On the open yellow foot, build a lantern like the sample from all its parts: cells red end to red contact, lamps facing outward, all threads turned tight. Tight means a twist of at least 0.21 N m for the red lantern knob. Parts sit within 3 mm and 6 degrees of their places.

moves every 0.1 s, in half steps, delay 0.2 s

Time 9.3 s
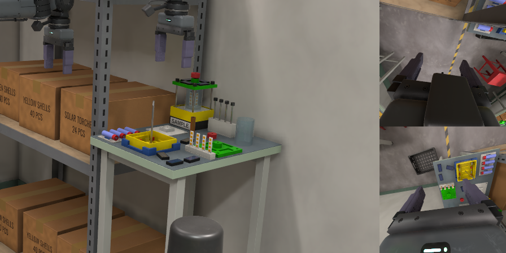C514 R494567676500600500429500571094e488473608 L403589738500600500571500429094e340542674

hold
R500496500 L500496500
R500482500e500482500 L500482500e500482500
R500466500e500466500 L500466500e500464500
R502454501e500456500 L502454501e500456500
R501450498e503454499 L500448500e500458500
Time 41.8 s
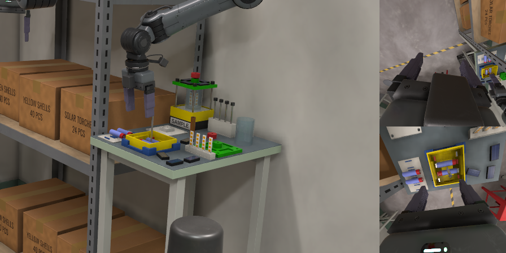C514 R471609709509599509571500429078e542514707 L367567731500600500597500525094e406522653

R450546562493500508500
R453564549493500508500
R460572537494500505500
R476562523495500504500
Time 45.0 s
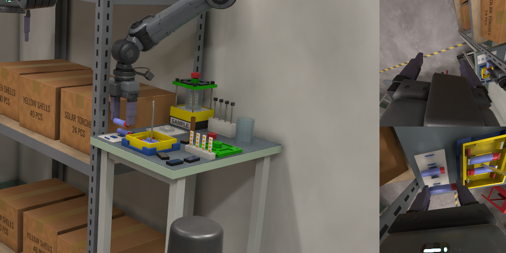C514 R459622724502600498571498429064e526515712 L367567731500600500597500525094e406522653

R557526430495500494500
R544530452496500495500
R529528473496500497500
R514518489
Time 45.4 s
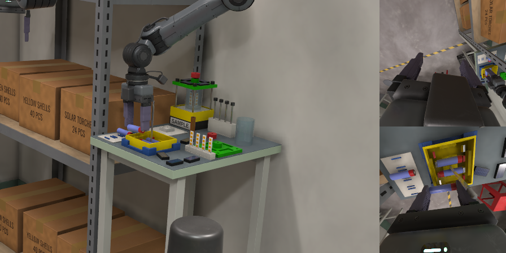C514 R472624708506600494571492430064e536516706 L367567731500600500597500525094e406522653

hold
hold
hold
R500502500
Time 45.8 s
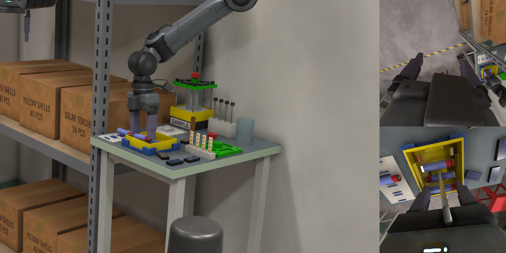C514 R475628704507599493571490430064e537516704 L367567731500600500597500525094e406522653

R500506500
R500510500
R498510501
R498508501
R498504501
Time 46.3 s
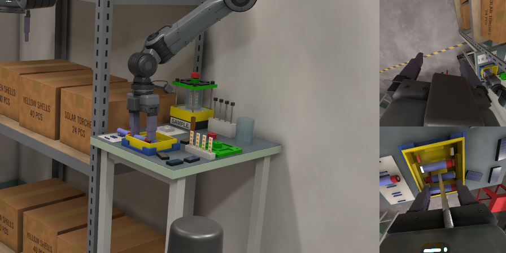C514 R476629704507599493571490430064e536516704 L367567731500600500597500525094e406522653

R497504504503500501500
R499506503508500507500
R500506500510500511500
R502506499509500509500
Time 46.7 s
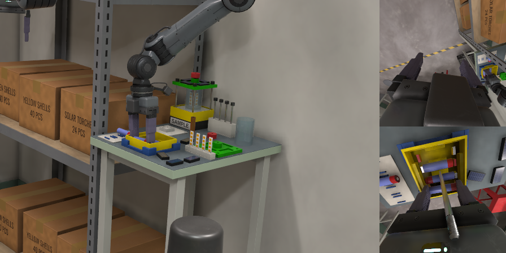C514 R475631704507600493571490430064e535516705 L367567731500600500597500525094e406522653

R502506499505500506500
hold
R502504499
R502504499502500499500
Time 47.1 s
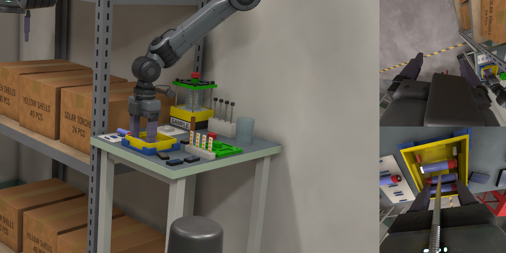C514 R475632704500600499571499429064e539515705 L367567731500600500597500525094e406522653

hold
R502504499500500500500
hold
R502502499500500500510
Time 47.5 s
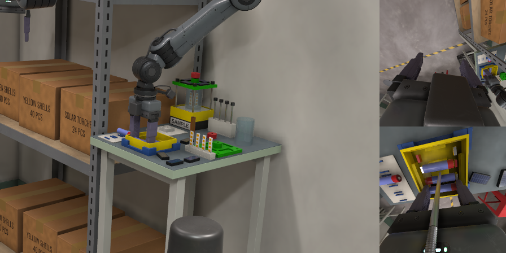C514 R475632704500600500571500429064e540515705 L367567731500600500597500525094e406522653

hold
R502500499
hold
R502498499499500498496
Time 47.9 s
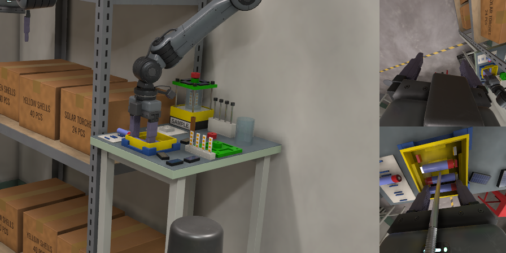C514 R475632704500600500571501429066e540515705 L367567731500600500597500525094e406522653

R502492499
R500488500
R500486500
R500486500
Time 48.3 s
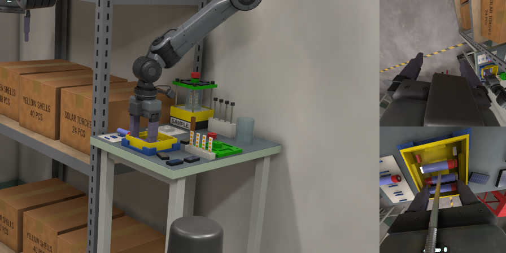C514 R475631704500600500571500429069e540515705 L367567731500600500597500525094e406522653

R500492500
hold
hold
R500500500500500500481
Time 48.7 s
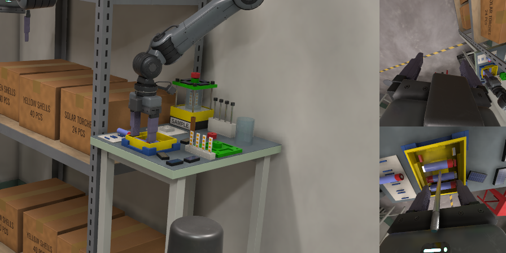C514 R475629704500600500571500429065e542515705 L367567731500600500597500525094e406522653

hold
hold
hold
hold
hold
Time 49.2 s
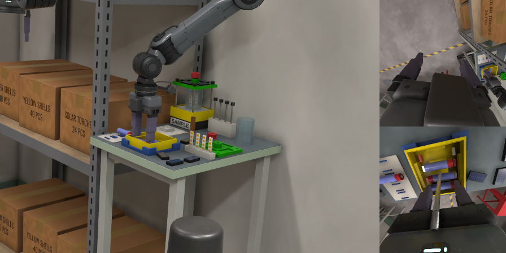C514 R475629704500600500571500429047e542515705 L367567731500600500597500525094e406522653

R500502500
R500514500
R499522498
R497520499
R500516500
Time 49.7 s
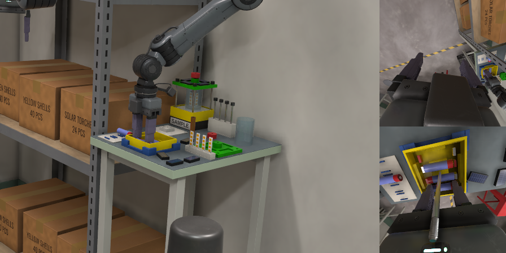C514 R475631704500600500571500429046e541515705 L367567731500600500597500525094e406522653

R500512500
hold
hold
R499486498
R496460497
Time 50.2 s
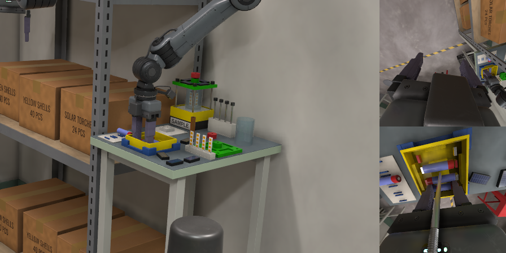C514 R475632704500600500571500429046e539515705 L367567731500600500597500525094e406522653

R498430501
R503414507500500500532
R515416526
R524424546
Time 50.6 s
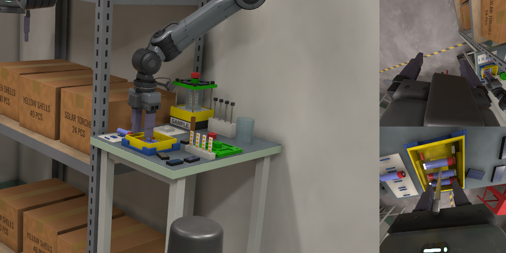C514 R475623704500600500571500429046e544514705 L367567731500600500597500525094e406522653

R531434565e534476519
R529446575
R515464582
R493482577
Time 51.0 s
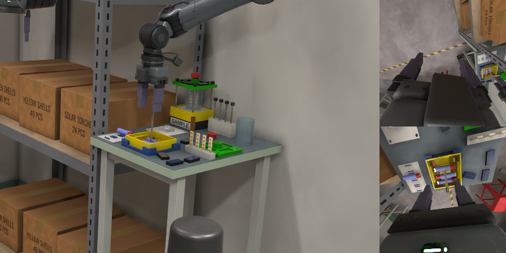C514 R479606713500600500571500429063e553509707 L367567731500600500597500525094e406522653

R460506564
R435530549
R424548532
R429562519
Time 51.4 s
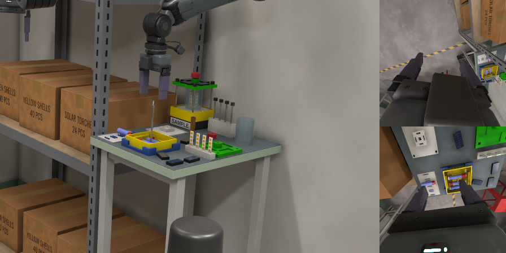C514 R478602730500600500571500429078e549508713 L367567731500600500597500525094e406522653

R444574509
R460578504
R479568501
R492550502
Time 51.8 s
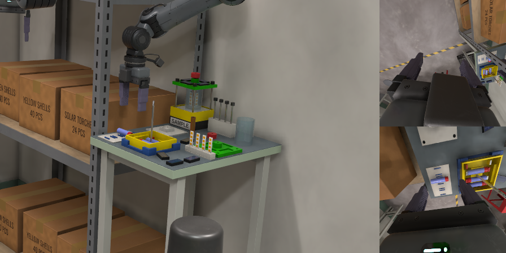C514 R463616735500600499571499429078e530513716 L367567731500600500597500525094e406522653

R499526503
hold
hold
hold
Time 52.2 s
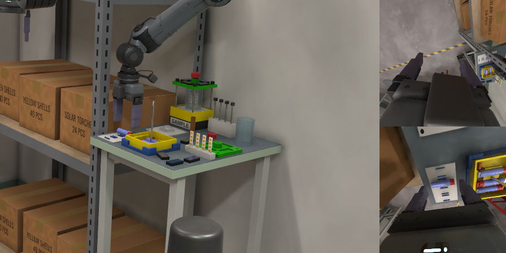C514 R460627735500600500571500429078e521514716 L367567731500600500597500525094e406522653

hold
hold
R500516500
R499532498
R499532498
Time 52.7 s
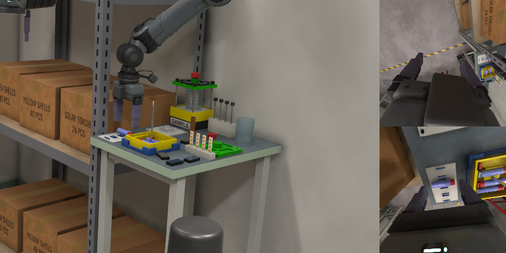C514 R460627735500600500571500429078e522514716 L367567731500600500597500525094e406522653

R500524500
R500512500
R500504500
hold
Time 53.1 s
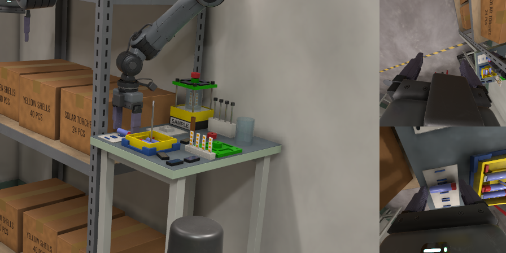C514 R459634735500600500571500429078e516515715 L367567731500600500597500525094e406522653

R500500500500500500477
hold
hold
hold
hold
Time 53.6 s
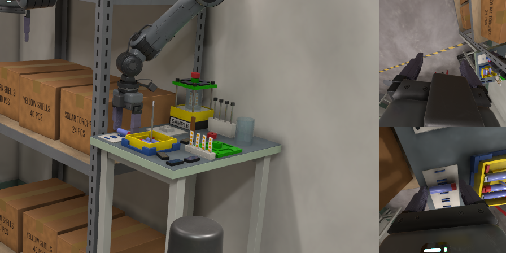C514 R459634735500600500571500429078e516515715 L367567731500600500597500525094e406522653

hold
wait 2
R502468499
R504438498
R515424495500502500500
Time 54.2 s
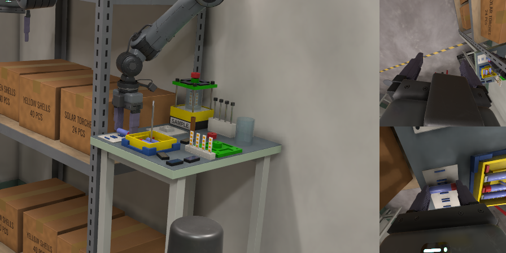C514 R459634735500600500571500429064e516515715 L367567731500600500597500525094e406522653

R522422485498510501500
R526444481497536499500
R527470483497564499500
R524486482497580499500
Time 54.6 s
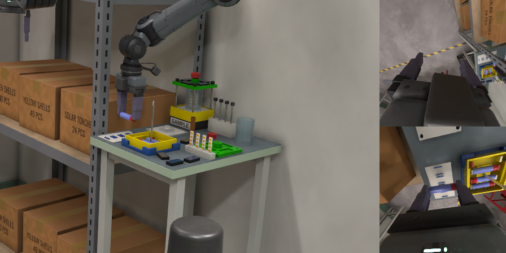C514 R462618733500600500568500427064e530513715 L367567731500600500597500525094e406522653

R526492481496588497500
R524498482497590499500
R523502482497590499500
R523506484497590499500
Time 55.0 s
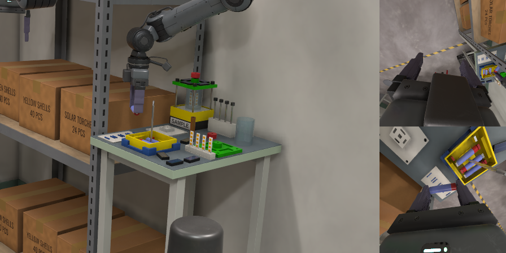C514 R468614729500600498517498402064e537516703 L367567731500600500597500525094e406522653

R520508486498590501500
R520510486499590503500
R522512485499590503500
R522514485499590503500
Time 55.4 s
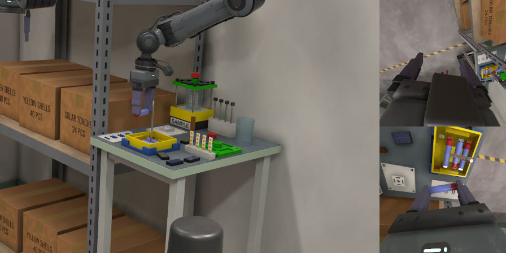C514 R473615726498600496450496414064e540519688 L367567731500600500597500525094e406522653

R520514486499590503500e500498440
R520516486499590503500e497498444
R521516488499590503500
R520518486502588504500
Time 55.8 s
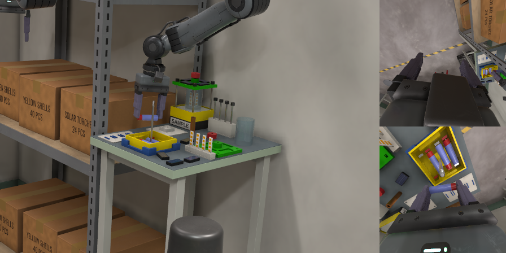C514 R478618722494600498406493467064e540519674 L367567731500600500597500525094e406522653

R520520486502588504500
R523522487501586502500
R523522487503578501500
R520524486503552501500
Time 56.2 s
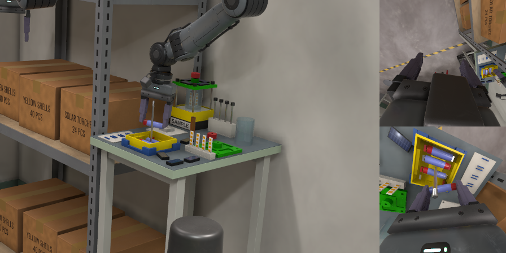C514 R482622719491600503407491535064e537518660 L367567731500600500597500525094e406522653

R518524487502526499500
R511516495
hold
hold
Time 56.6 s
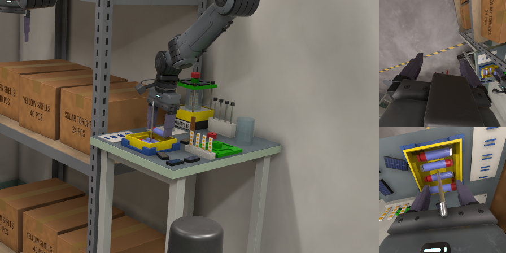C514 R487627716493599508429489570064e531518653 L367567731500600500597500525094e406522653

hold
hold
R499504498
R499508498
R498510501
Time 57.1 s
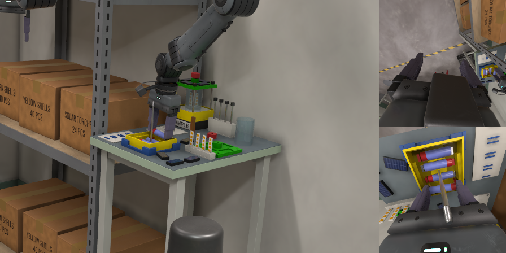C514 R487628716493599508430490570064e531518653 L367567731500600500597500525094e406522653

R498510501
R502506499
R503504496
R503504496496500495500
